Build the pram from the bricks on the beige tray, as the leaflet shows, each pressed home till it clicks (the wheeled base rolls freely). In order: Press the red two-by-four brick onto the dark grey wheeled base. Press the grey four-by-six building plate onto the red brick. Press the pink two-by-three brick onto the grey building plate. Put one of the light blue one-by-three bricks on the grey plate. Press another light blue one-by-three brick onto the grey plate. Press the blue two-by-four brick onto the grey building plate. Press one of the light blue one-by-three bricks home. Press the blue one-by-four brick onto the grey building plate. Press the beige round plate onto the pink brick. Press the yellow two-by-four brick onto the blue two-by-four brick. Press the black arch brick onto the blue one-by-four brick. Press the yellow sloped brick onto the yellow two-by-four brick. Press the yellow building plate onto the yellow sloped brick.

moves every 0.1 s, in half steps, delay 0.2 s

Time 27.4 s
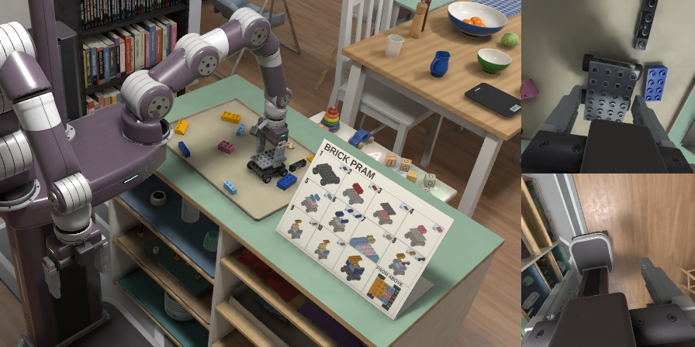C539 R437762473501600499428500431094e409653512 L541810658500600500561500421076e518695641

L464476535500486500500
L443494550498480501500
L430510562498476501500
L424520570501474502500
L424530570501472502500
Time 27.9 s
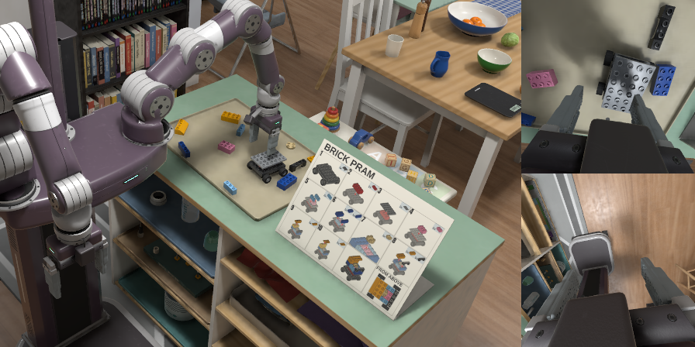C539 R437762473501600499428500431094e409653512 L531804665501600500570499428072e510690647

L425538568501472502500
L434542557502476501500
L448540547502482499500
L471534531502488499500
L488526516
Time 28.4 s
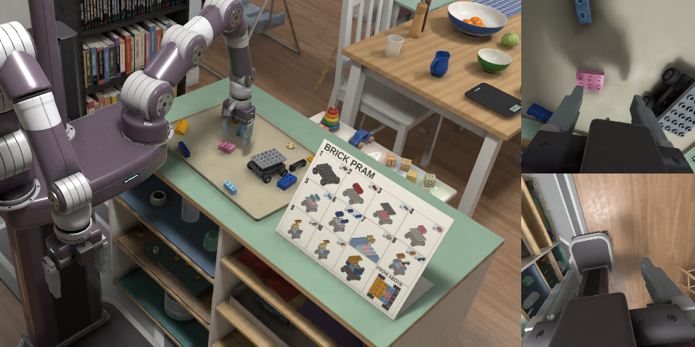C539 R437762473501600499428500431094e409653512 L512812681501600500584499446072e498697659

L498516507
L502508506501500502500
L503504503
hold
L503506503
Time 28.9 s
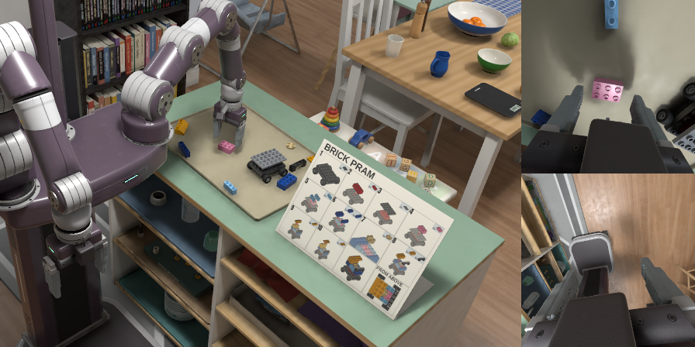C539 R437762473501600499428500431094e409653512 L508815683500600501586500449072e498699661

L503512505
L503520505
L503530503
L501538504
L501532504
